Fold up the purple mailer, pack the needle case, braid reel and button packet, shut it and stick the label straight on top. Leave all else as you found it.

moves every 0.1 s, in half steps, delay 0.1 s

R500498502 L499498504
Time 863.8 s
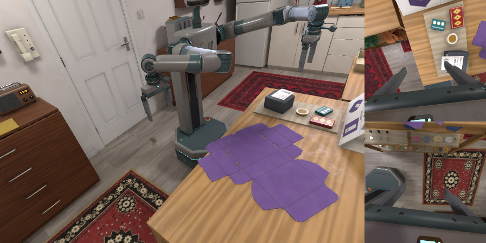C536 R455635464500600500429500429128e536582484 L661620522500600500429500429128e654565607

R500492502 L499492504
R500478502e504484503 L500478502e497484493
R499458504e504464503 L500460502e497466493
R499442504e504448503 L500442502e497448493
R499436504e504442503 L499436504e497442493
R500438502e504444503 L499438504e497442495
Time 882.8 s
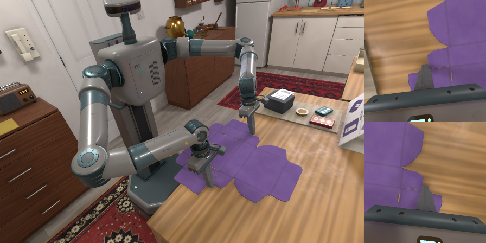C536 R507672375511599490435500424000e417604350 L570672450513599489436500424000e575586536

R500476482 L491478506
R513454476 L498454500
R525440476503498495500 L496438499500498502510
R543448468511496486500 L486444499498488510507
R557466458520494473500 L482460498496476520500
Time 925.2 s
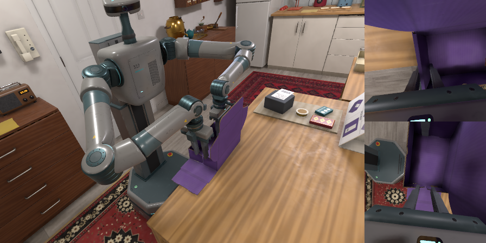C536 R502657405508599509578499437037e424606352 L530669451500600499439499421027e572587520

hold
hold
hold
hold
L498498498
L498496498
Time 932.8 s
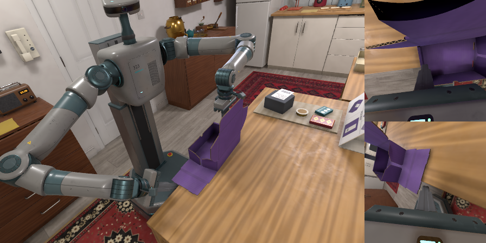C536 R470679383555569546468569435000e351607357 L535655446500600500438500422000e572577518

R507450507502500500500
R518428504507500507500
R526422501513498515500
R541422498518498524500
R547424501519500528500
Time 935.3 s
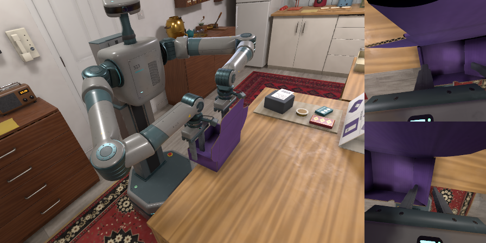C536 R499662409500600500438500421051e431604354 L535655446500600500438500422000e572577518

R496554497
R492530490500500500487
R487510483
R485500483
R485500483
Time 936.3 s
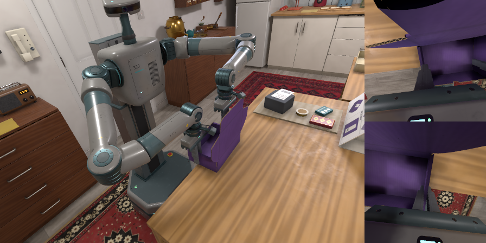C536 R497669407501600501438502421010e426608354 L535655446500600500438500422000e572577518

hold
R500498502
hold
R500504502
R500508502
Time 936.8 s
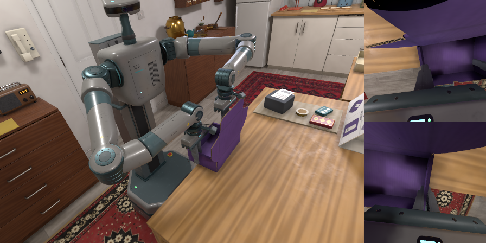C536 R497669407500600499438499421009e428608354 L535655446500600500438500422000e572577518

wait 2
R500512500502500500504
R500518500
R500528500
R500538502
R500546502e516516511
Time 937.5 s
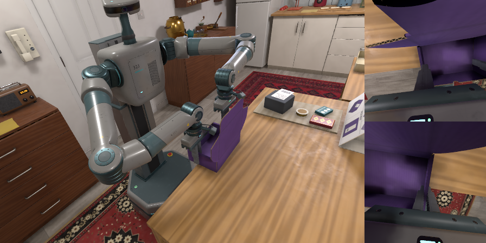C536 R497669407500600500438500421009e428608354 L535655446500600499438500422000e572577518

R500550502
R498546500
R496538499 L500516502
L500506502
R496534499 L500494502
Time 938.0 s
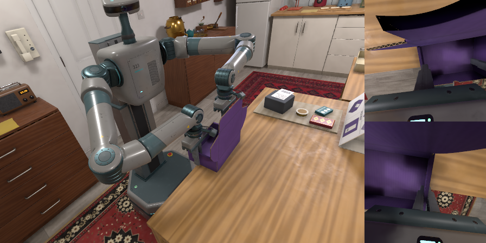C536 R497671407500600500439500421009e427609354 L535655446501600499438500422000e572577518

R496520499 L501486504
R496504499500500502517 L505484505502498500530
R495498497 L504486503500498500500
R496488497 L500496502
R504456491 L498516502
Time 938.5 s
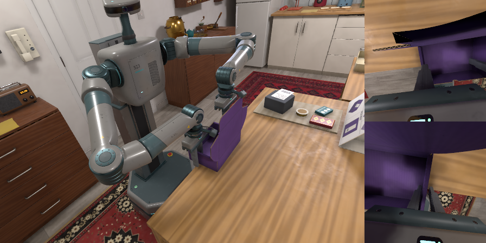C536 R497671407500600500439500421026e427609354 L536653447500600500438500421000e572576519

R514420482 L496538501
R523394476 L496556499
R527392477 L496560499
R523420488 L498546500
R516456501500498500474 L498526500500500500470
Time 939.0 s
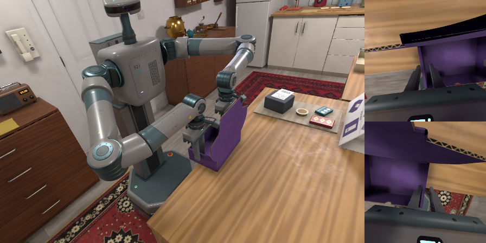C536 R500657404500600500438500421026e430600353 L536659447500600500439500421030e572580519

R507488505 L496512499
R503508505
R500522500
R498532500
R498538500
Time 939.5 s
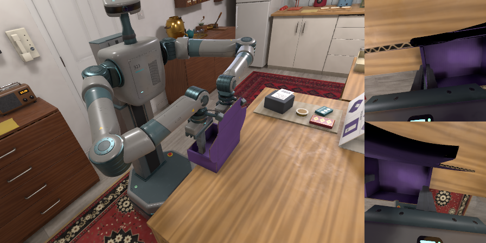C536 R503652404500600500439500421000e432598353 L536662447500600500439500421009e572582519

R498538500
R496532499
hold
L498504498
R496530497502502500500
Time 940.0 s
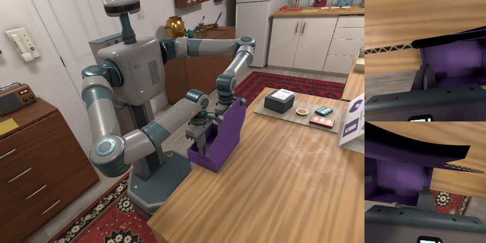C536 R503655404500600499439500420000e432600354 L536662447500600500439500421009e572582519

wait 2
R496496497
R498466491502500500510 L498502498
R499448475502490500507 L503490495
R503442456500480498510 L508478491
R505456434500466498500e498458491 L524474482
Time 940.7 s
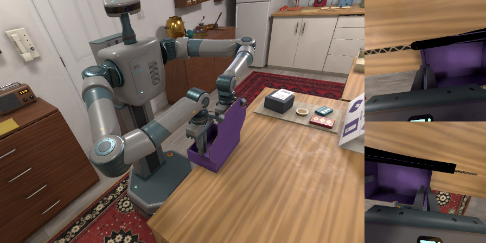C536 R503652403499600500440500420010e432598353 L536662447500600500439500421009e572582519

R507474416500458498507 L538480471
R509484402500454500500 L555490460e501490504
R512490398500452500506 L567498452
R512488398498452500500 L572500447
R512488398498452498506 L574500447
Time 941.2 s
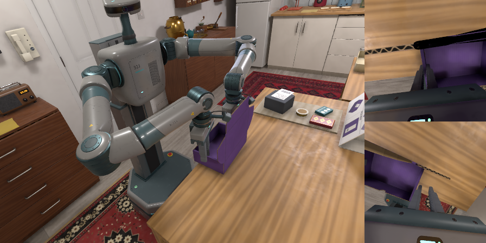C536 R505645387500600501464500407023e427591350 L544659441499600501439500421009e572579517

R512488400498450498500 L572500447496502497500
R510490398498450498506 L572500447
R510490398498450500500 L572500447
R511490402498454500500 L569500449e493506476
R508492430498466500500 L550502463e496502489
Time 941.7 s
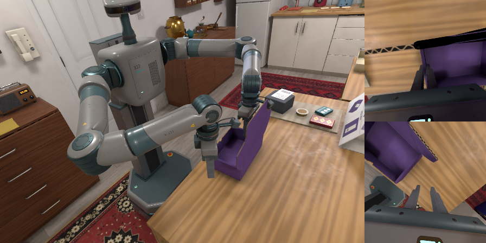C536 R508642367500600501497501400035e423588348 L559659431500600500438500422009e570580512

R502496460
R499500485
hold
L498498500500500500500
hold
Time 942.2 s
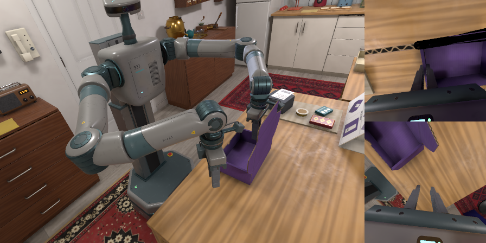C536 R509641358500600500512500401035e423587348 L566659427500600500438500422009e569579509

hold
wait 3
R496500501
L498500502
hold
hold
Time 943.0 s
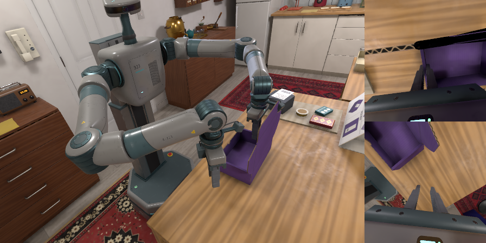C536 R509641358500600500512500401035e423587348 L566659427500600500438500422009e569579508

L496500499
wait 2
B503503500
B510510499
B521521499
L504504501 B531531499
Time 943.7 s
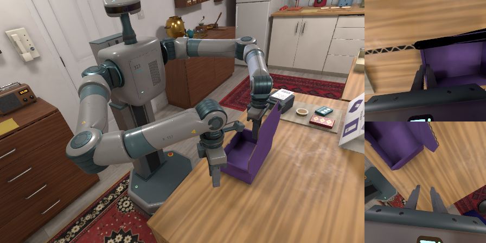C536 R511641358500600500512500401035e425587349 L567658427501600500438501422009e571579509

B538538499
B542542499
B542542498
B538538498
B531531499
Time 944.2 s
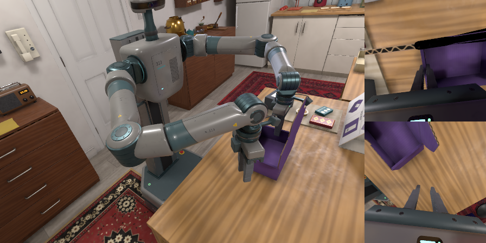C536 R536641361500600500511500401035e452587352 L593659429500600500438500422009e598579511

B522522500
B511511500
hold
hold
hold
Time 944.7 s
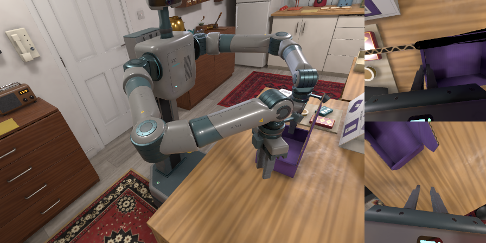C536 R552641363499600500511500401035e464587353 L609659431500600500437500422009e612579512

hold
hold
hold
hold
hold
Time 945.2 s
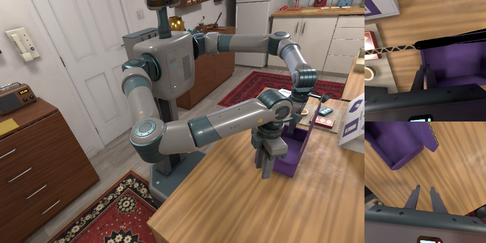C536 R551641363500600500511500401035e465587353 L609659431500600500437500422009e612579512

L498514502
L501528504
L501528504
L500518502500500500526
hold
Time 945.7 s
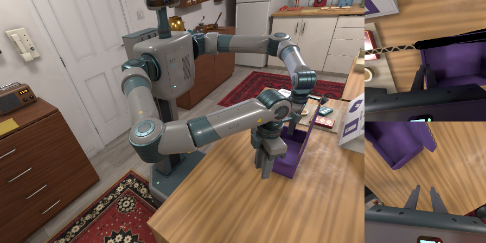C536 R551641363500600500511500401035e465587353 L609661431500600500437500422009e612581513

hold
L496502501
hold
hold
hold
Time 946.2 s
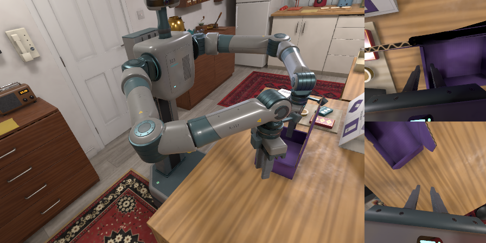C536 R551641363500600500511500401035e465587353 L609662431500600500437500422035e612581513

hold
R498498500 L498496500
R498486500e523482507 L498486500e506488513
R498468500e523466507 L498468500e506472513
R498450502e523450507 L496450499e506456513
R496440501e523444507 L496440499e506450513
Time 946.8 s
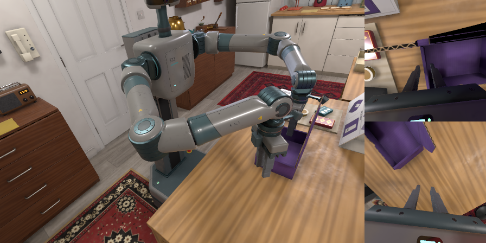C536 R551638363500600500511500401035e465585353 L609659431500600500437500422035e612579513

R496440501e523442507 L496438499e506448513
R496444499e523442507 L498442500e506450513
R498446500e525442507 L498444500e506450513
R498450500e525444507 L496448499e505452515
R498448500e525444507 L496448499e505452515
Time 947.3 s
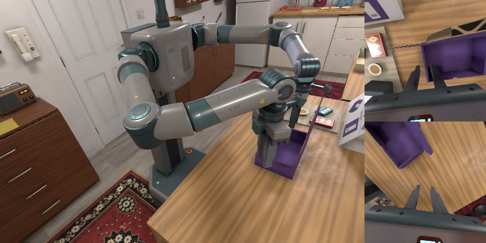C536 R551627363500600500511500401035e465574353 L609648431500600500437500422035e612568513

R496450499e525446507 L496448499e505452515
R496456499e523448507 L496454499e503454515
R496470499e523458507 L496468499e504466513
hold
L498496500
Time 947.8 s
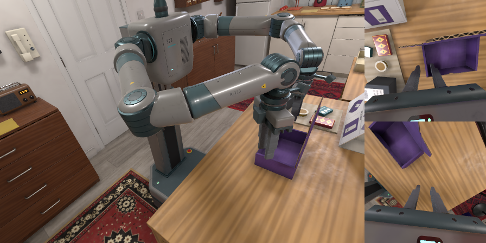C536 R551617363500600500511500401035e465564353 L609638431500600500437500422035e612558513

hold
hold
hold
hold
L517514536496500497525
L541530569495502495540
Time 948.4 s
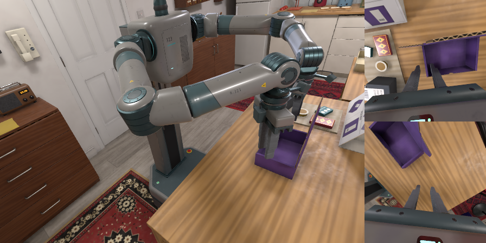C536 R551617363500600500511500401035e465562353 L609638431500600500437500422035e612557512

L567542595493502493531
L583542596493502493500e528520618
L601536577493502493500e521516602
L616528552493502493500e513516570
L629522528495502493500e506516544
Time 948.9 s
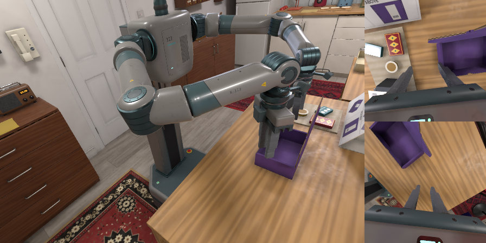C536 R551617363500600500511500401035e465562353 L622645447504600496436500423086e617560530

R496500497 L636516515495500493500e502516521
L637516507495500493500e499516506
L632516504495500493500
L614518502495502493500
L590522500495502493500
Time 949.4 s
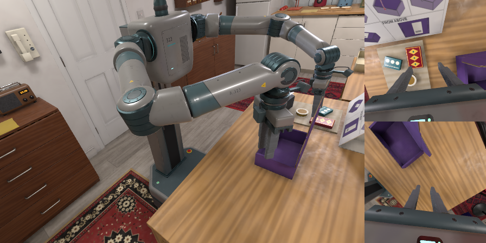C536 R551617363500600500511500401035e465563353 L646648450507599493436499423086e617562533

L561542500
L539558500
L520554500
hold
hold
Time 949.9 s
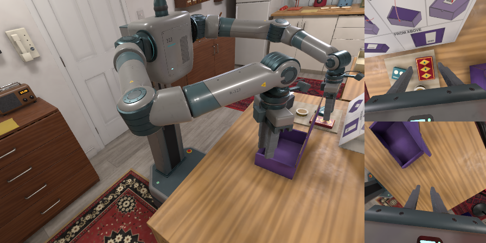C536 R551617363500600500511500401035e465563353 L662657451510599491435499424086e616568529

hold
hold
hold
hold
L496520497
L496540497
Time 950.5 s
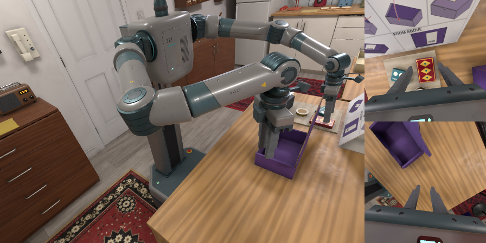C536 R551617363500600500511500401035e465563353 L662659451511599491435500424086e615569529

L496556497500498500500
L496556499500498500460e489534482
L494542499500500500460e490526488
L496524499500500498460
L496524501500500500490
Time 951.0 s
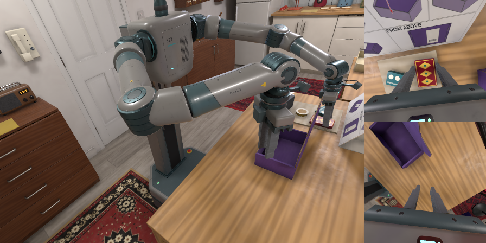C536 R551616363500600500511500401035e465562353 L663666450511599491436500423069e614573526

L496524501500500500490
L494524501502500500490
L494520501
L494504501
L494484501
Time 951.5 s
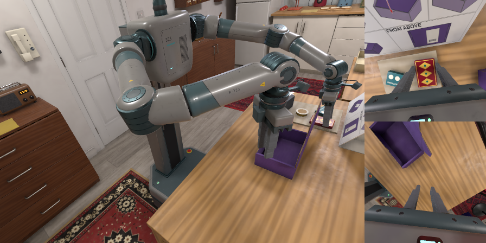C536 R551617363500600500511500401035e465562353 L663666450511599490436500423069e614573525

L494464501
L494448501
L494450501
hold
hold
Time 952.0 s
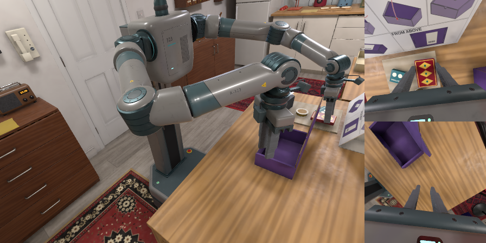C536 R551617363500600500511500401035e464562353 L662660450511599491436500424069e615570527

hold
hold
hold
L492468500
L484442501
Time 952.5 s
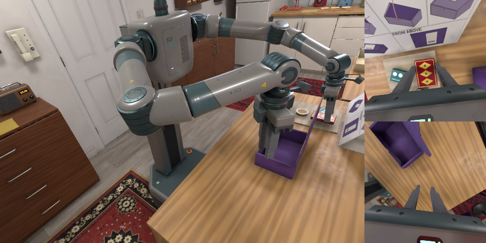C536 R551617363500600500511500401035e465562353 L662659450511599491436500423069e615569528

L463434501
L438448502e509474536
L409466498e508478540
L384476499500498502500e509484538
L366484498e507488538
